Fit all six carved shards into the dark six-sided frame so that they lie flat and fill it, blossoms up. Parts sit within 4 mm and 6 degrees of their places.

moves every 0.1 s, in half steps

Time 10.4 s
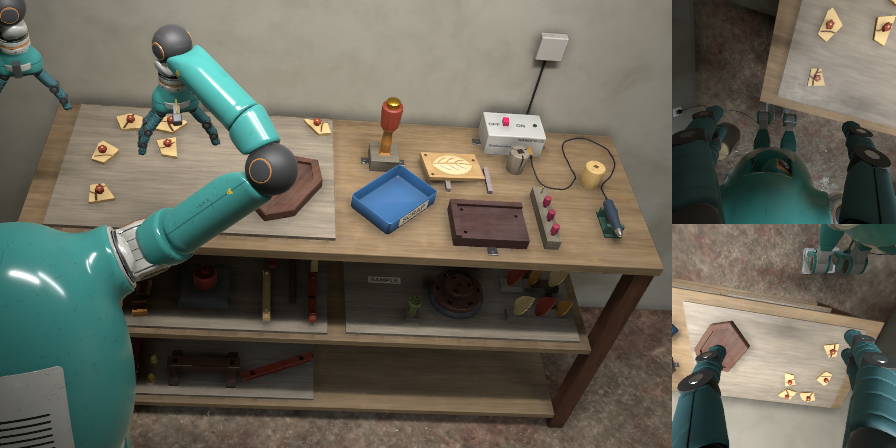C546 R447769558500600501403500477126t500425646i512574647m488574647e495739508 L366770578501600500597499523126t500575645i512426647m488426647e307735539

hold
B500499498
B501495492
B501491483
B502486475
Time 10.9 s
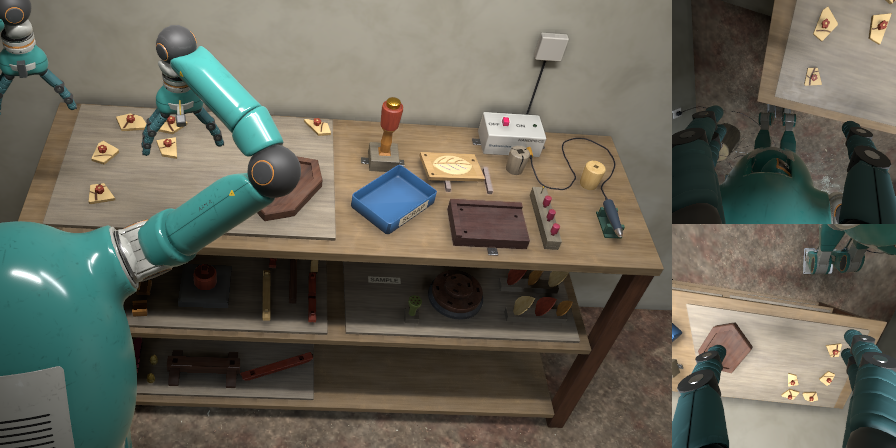C546 R450769557500600501402500480126t500425646i512574647m488574647e497739506 L370770579501600500598499521126t500575645i512426647m488426647e310735541

B502482467
B503477460
B503474453
B503471447
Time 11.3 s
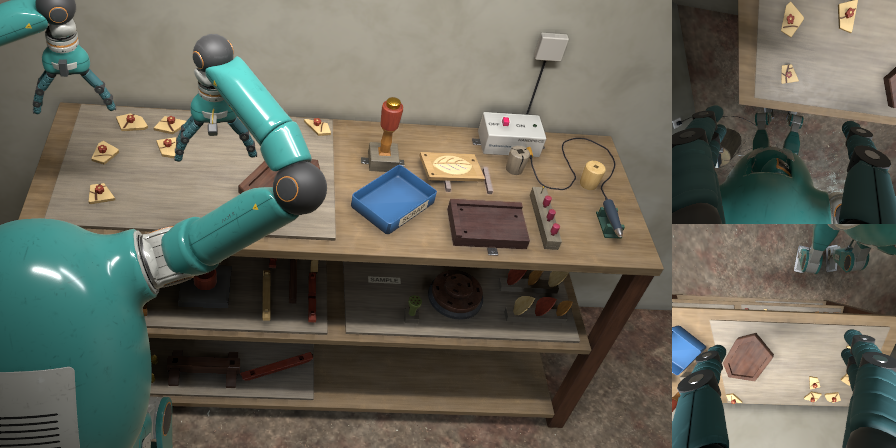C546 R469769552500600501400500491126t500425646i512574647m488574647e510739496 L392770583501600500600499510126t500575645i512426647m488426647e328735552

B503468441
B503465438
B503463435
B503462432
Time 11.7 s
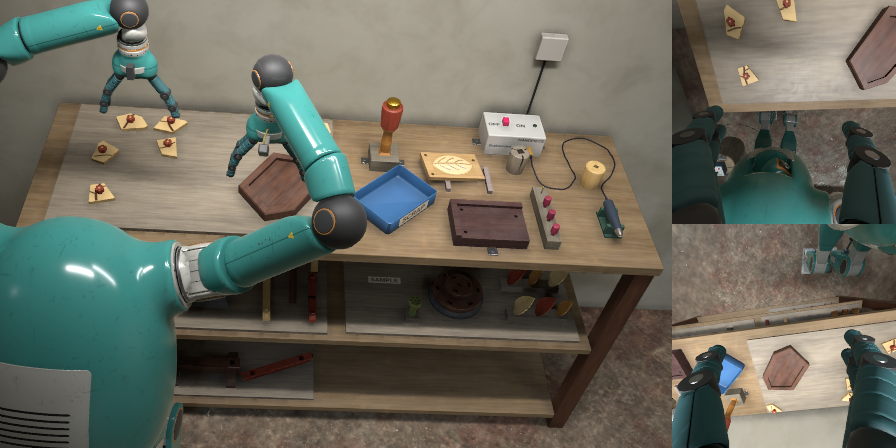C546 R497769539500600501400500510126t500425646i512574647m488574647e527739476 L427770583501600500600499491126t500575645i512426647m488426647e358735565

B503462431
B503462431
B503463432
B503464434
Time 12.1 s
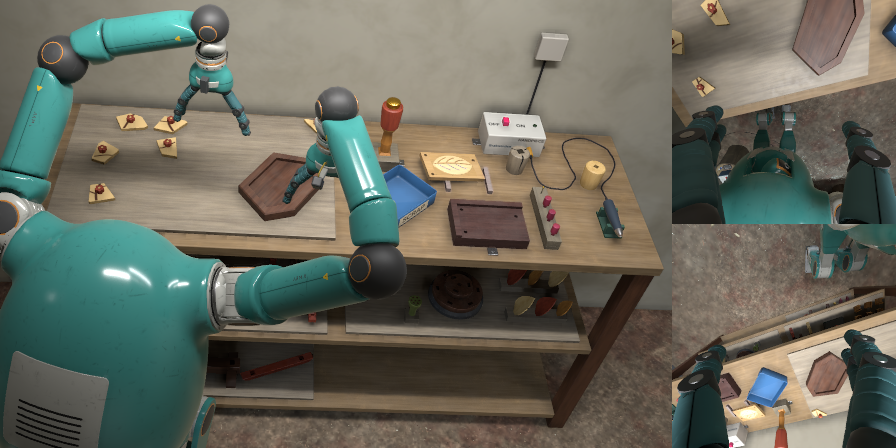C546 R525769518500600501405500530126t500425646i512574647m488574647e541739450 L466770576500600499596500471126t500575645i512426647m488426647e395735572

B503465437
B503467441
B503470446
B503474452
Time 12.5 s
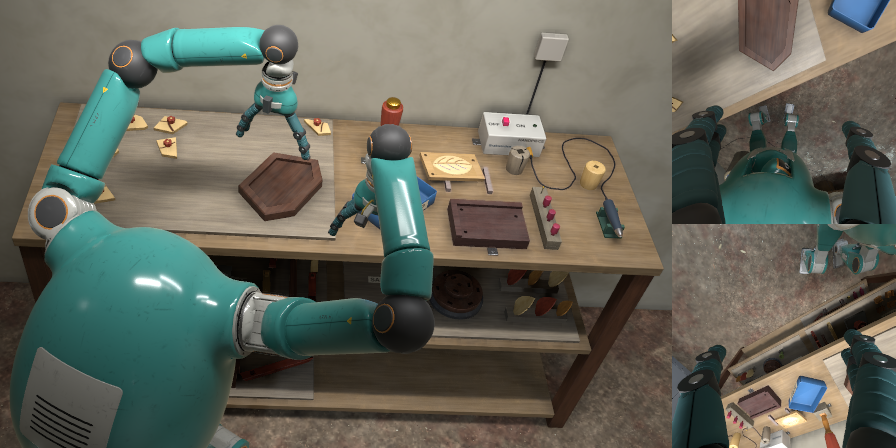C546 R545769495500600501412500547126t500425646i512574647m488574647e549739426 L497770563500600500589500454126t500575645i512426647m488426647e427735572

B503477459
B502481466
B502485473
B501490481
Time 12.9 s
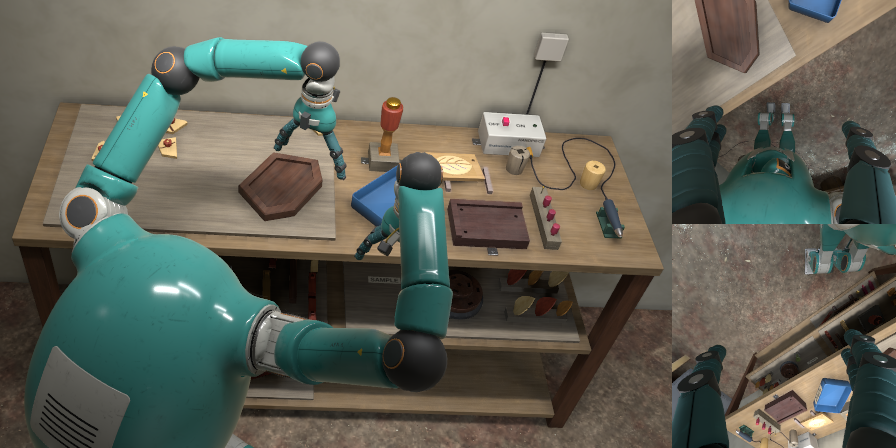C546 R556769480501600501417500556126t500425646i512574647m488574647e552739411 L515770553500600500583500445126t500575645i512426647m488426647e446735570

B501495490
hold
hold
hold
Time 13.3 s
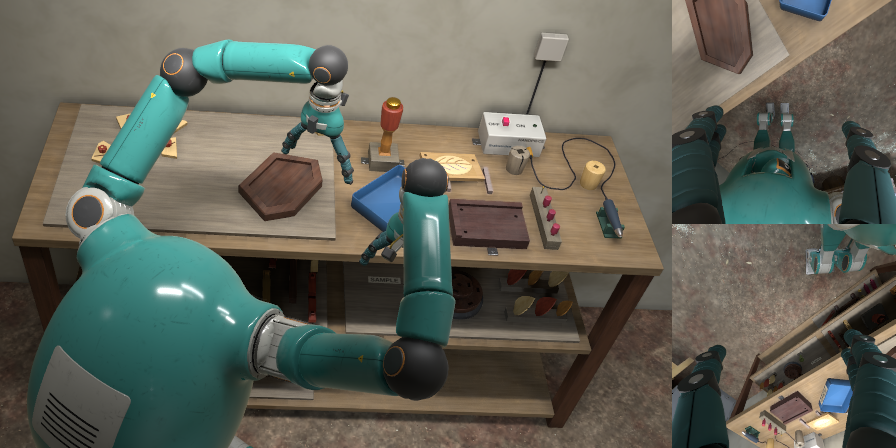C546 R557769478501600501418500557126t500425646i512574647m488574647e552739409 L517770551500600499582499443126t500575645i512426647m488426647e449735569

hold
hold
hold
hold
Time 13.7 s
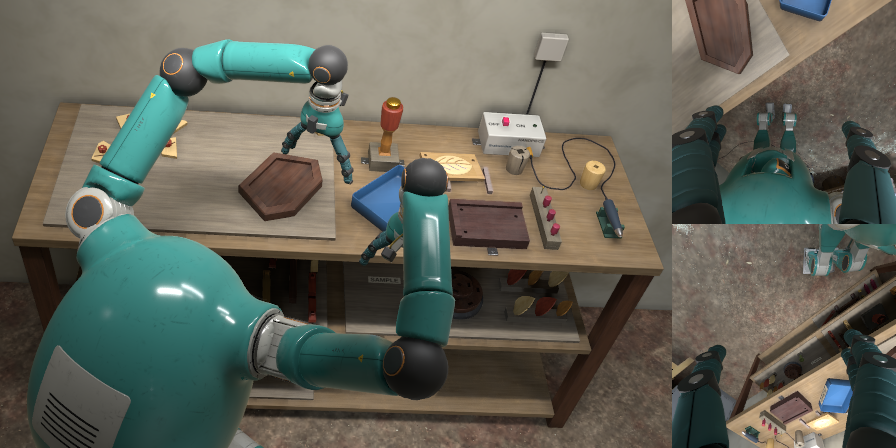C546 R557769478501600501418500557126t500425646i512574647m488574647e552739409 L517770551500600499582499443126t500575645i512426647m488426647e449735569

L493516504500498500500t500492500i500508500m500508500
L482534510500494500500t500488500i500512500m500512500
L460546524500484500500t500489500i500511500m500511500
L439550537500476500500t500491499i500511499m500511499
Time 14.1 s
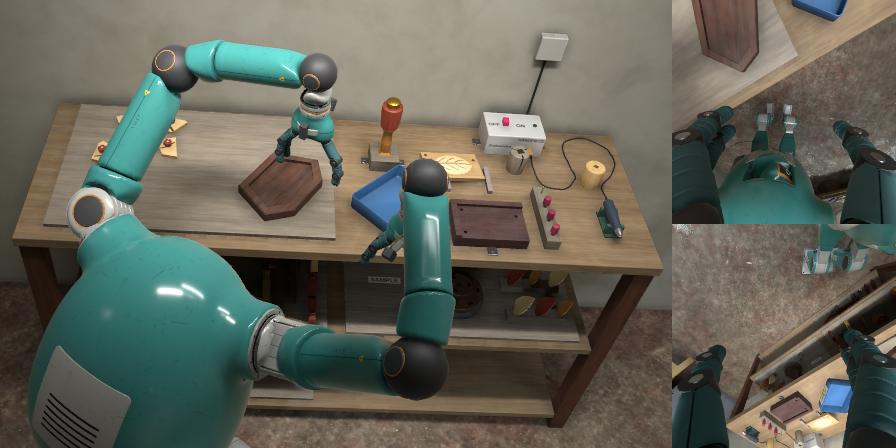C546 R557769478501600501418500557126t500425646i512574647m488574647e552739409 L511777555500600500587500450109t500564646i512438647m488438647e444737574

L419550547500470500500t500493500i500511500m500511500
L407546552500466500500t500494500i500511500m500511500e401514545
L403542556500464500500t500494500i500512500m500512500e391516537
L401538557498462501500t500493500i500512500m500512500e390520530
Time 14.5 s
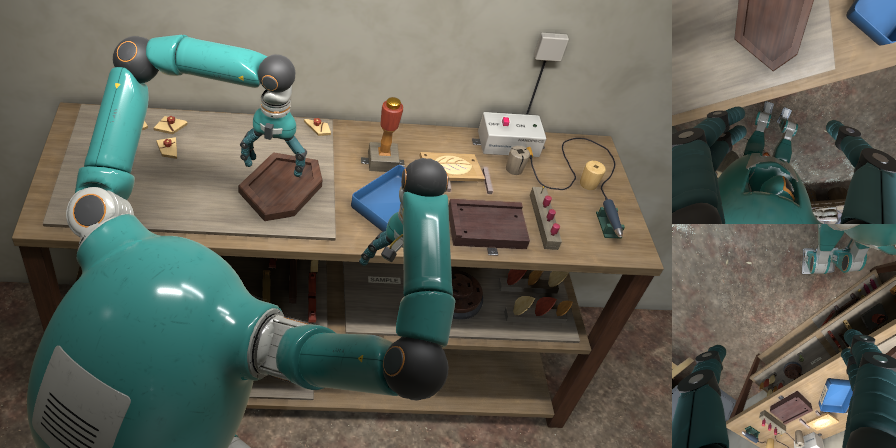C546 R557769478501600501418500557126t500425646i512574647m488574647e552739409 L492787566501600500597499474087t500556646i512451647m488451647e423740584

L400536559498462501500t500493500i500512500m500512500
L400534559500462500500t500492500i500512500m500512500
L400534559501462502500t500491500i500512500m500512500
L400532559500462503500t500491500i500512500m500512500
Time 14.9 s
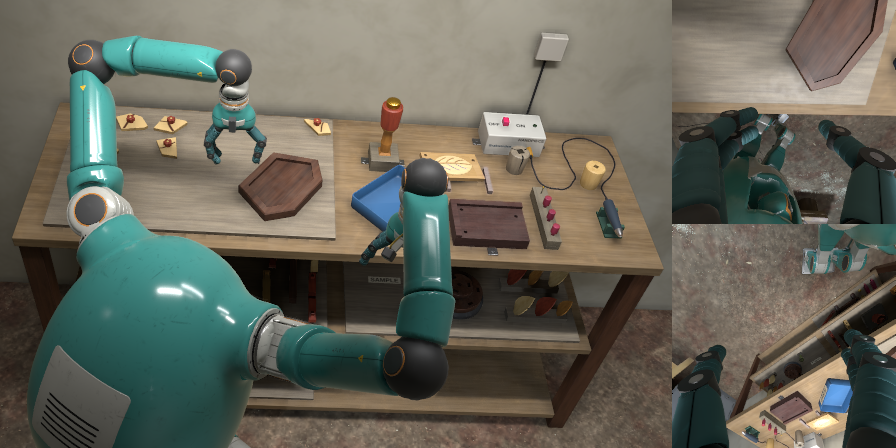C546 R557769478501600501418500557126t500425646i512574647m488574647e552739409 L470795579501600500600499503064t500546646i512465647m488465647e399747588

L400532559500462503500t500491500i500511500m500511500e397534489
L400532559500462500500t500491500i500505500m500505500e399536479
L400530559500462500500t500488500i500504500m500504500e404540475
L398530557501462502500t500488500
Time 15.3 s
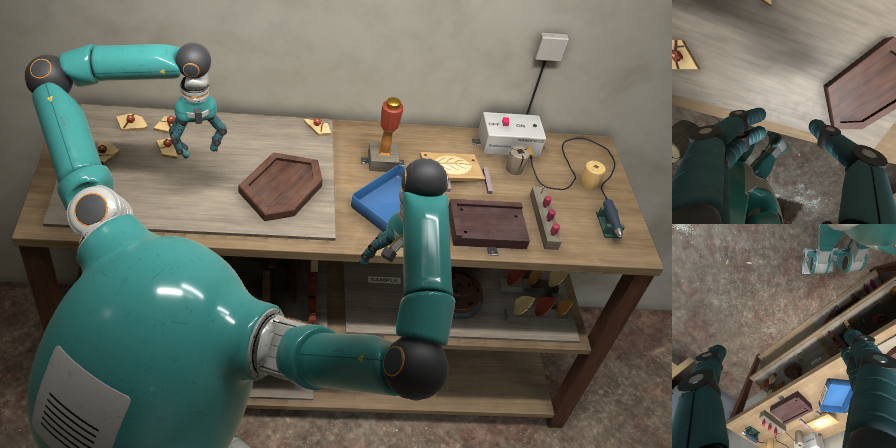C546 R557769478501600501418500557126t500425646i512574647m488574647e552739409 L448802592501600500595499531045t500535646i512473647m488473647e377756584

L400530559501462502500t500497499i500504499m500504499
L400532559500462500500t500488496i500511497m500511497
L400532559498462501500t500496499i500502499m500502499
L401534557500462503500t500488497i500507498m500507498
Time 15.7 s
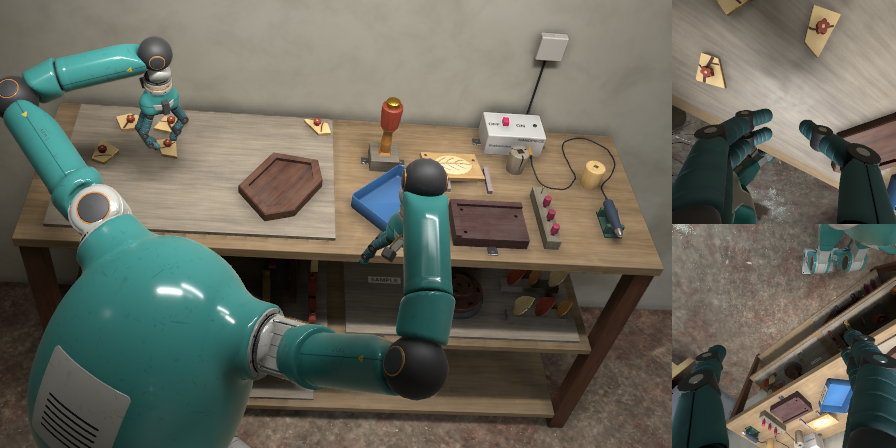C546 R557769478501600501418500557126t500425646i512574647m488574647e552738409 L426809604501600499582500557029t500525644i512479645m488479645e360765576

L401536557501462502500t500502502i500494502m500494502
L400536559501462502500
L401538557501462502500t500505502e464530468
L404542558500462500500e472524471
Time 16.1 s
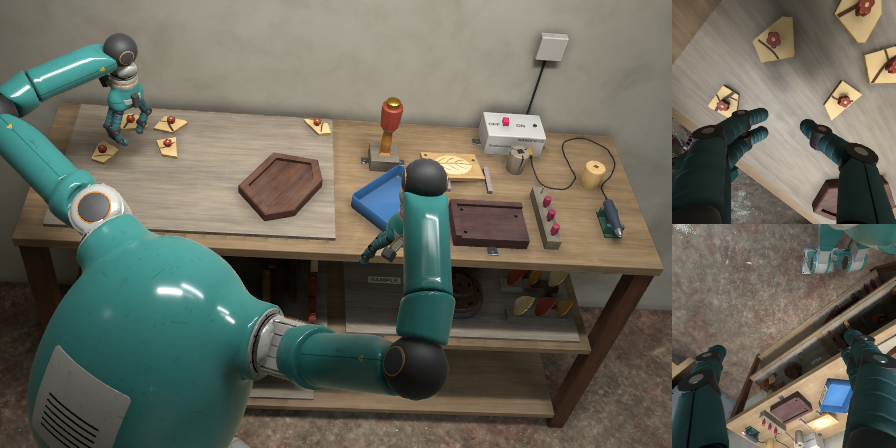C546 R557769478501600501418500557126t500425646i512574647m488574647e552739409 L405817617500600499563500578035t500527645i512474647m488474647e351770568

L409546554502464499500i500499500m500499500e478516474
L413552550501468502500e483512480
L435554538501476502500e491506489
L457558527501482502500
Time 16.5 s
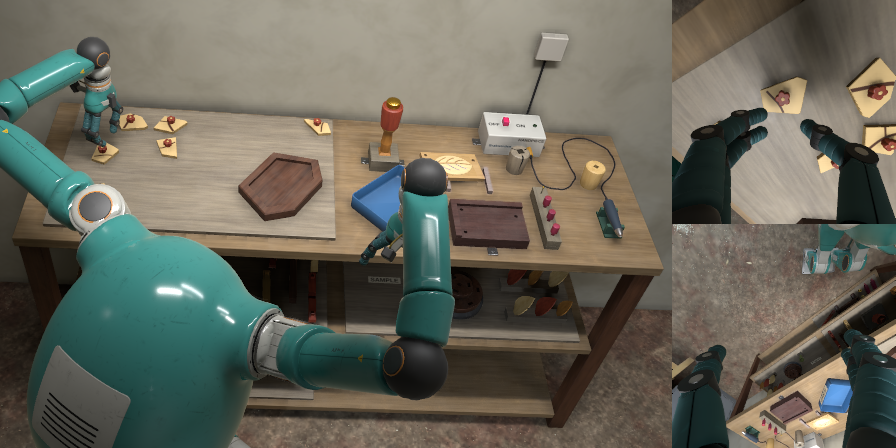C546 R557769478501600501418500557126t500425646i512574647m488574647e552739409 L388828626500600499545500589036t500527645i512474647m488474647e347773564

L478550514
L493538504
L500520500
hold
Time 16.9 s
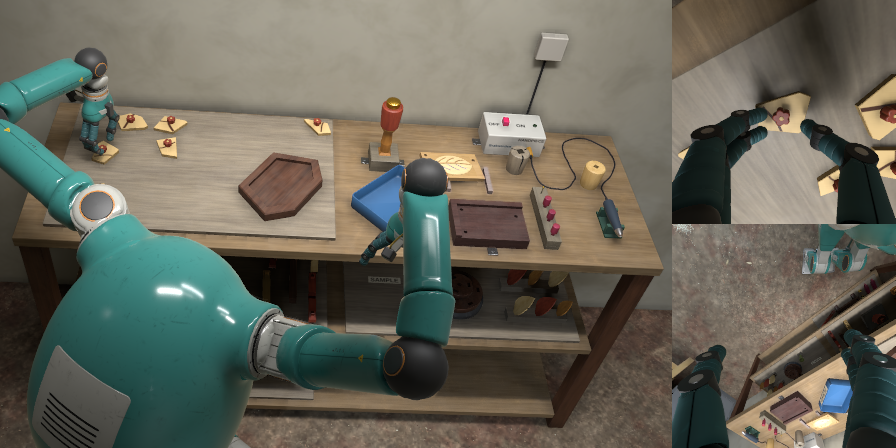C546 R557769478501600501418500557126t500425646i512574647m488574647e552739409 L386835627500600500543500590036t500527645i512474647m488474647e347773564

hold
hold
L496510501t500495500i500505500m500505500
L493520501
L493516501i500505500m500505500
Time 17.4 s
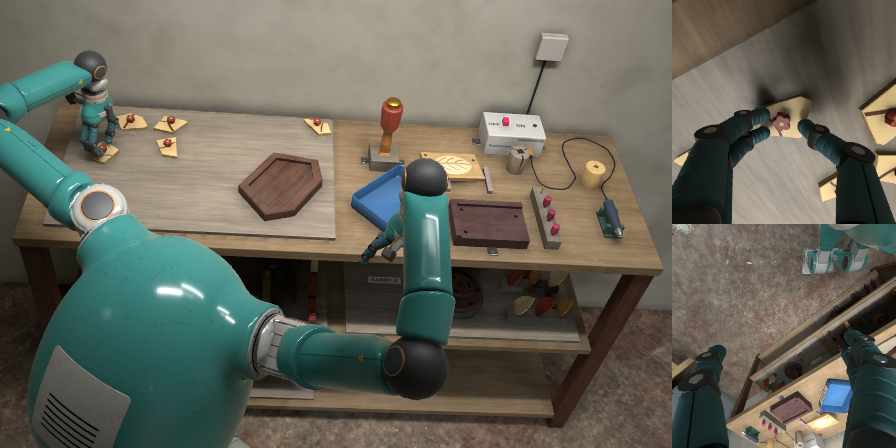C546 R557769478501600501418500557126t500425646i512574647m488574647e552738409 L385838627500600500543500590028t500523645i512478647m488478647e347773564

Lt500495500i500505500m500505500
Lt500495500i500505500m500505500
Li500505500m500505500
Lt500495500i500506500m500506500
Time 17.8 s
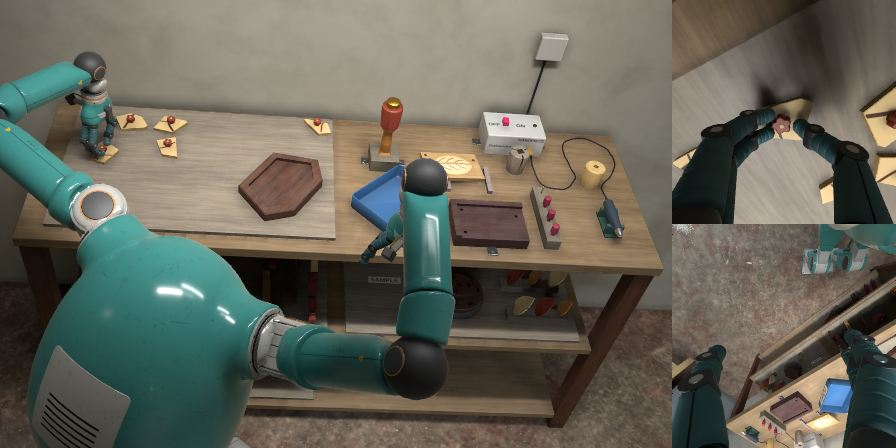C546 R557769478501600501418500557126t500425646i512574647m488574647e552738409 L385838627500600500543500590018t500518645i512483647m488483647e347773564

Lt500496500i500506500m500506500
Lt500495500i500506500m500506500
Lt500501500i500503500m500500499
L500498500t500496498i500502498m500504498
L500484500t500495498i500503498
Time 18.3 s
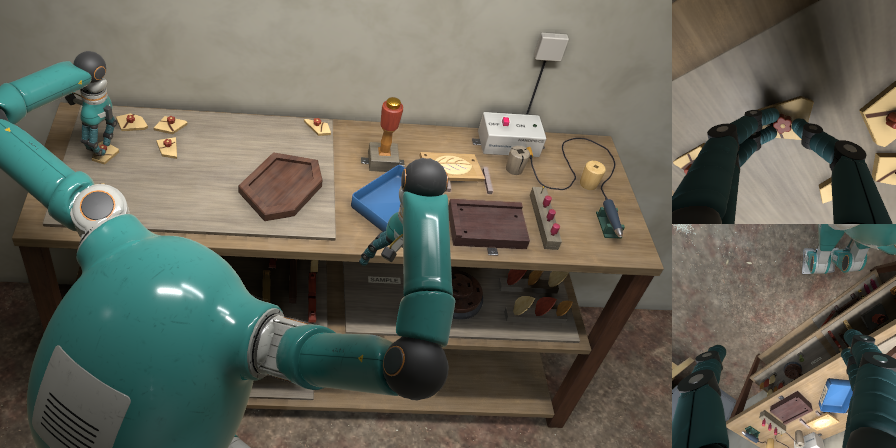C546 R557769478501600501418500557126t500425646i512574647m488574647e552738409 L385838627500600500543500590014t500517646i512487647m488485647e347773564

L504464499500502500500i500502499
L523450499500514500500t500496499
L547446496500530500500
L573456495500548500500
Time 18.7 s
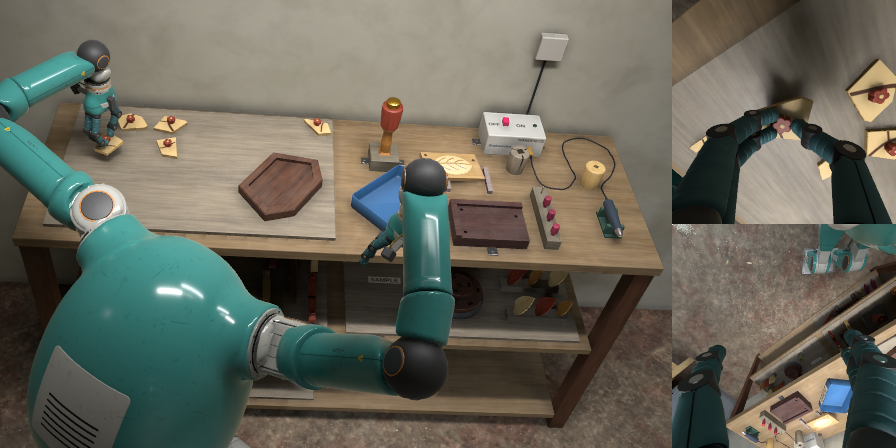C546 R557769478501600501418500557126t500425646i512574647m488574647e552738409 L390828627500600500552500585014t500516646i512486647m488485647e348772565

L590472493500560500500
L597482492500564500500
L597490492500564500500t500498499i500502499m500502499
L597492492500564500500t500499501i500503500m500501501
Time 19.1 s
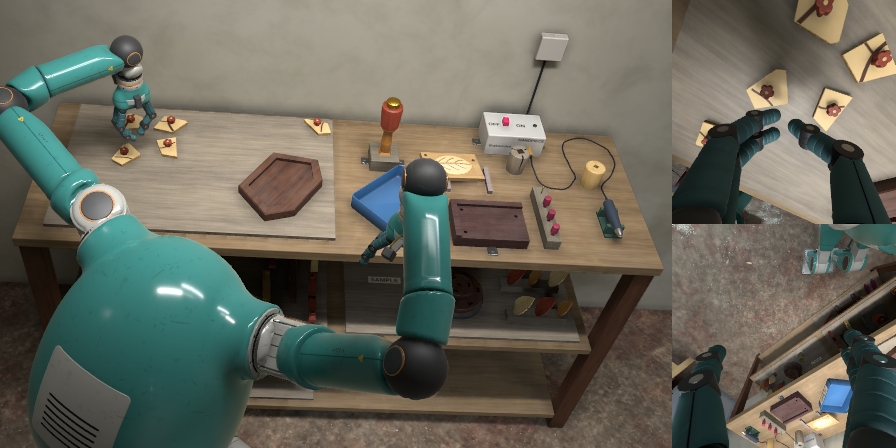C546 R557769478501600501418500557126t500425646i512574647m488574647e552738409 L410823625500600500585500553007t500513644i512488646m488489646e356768574

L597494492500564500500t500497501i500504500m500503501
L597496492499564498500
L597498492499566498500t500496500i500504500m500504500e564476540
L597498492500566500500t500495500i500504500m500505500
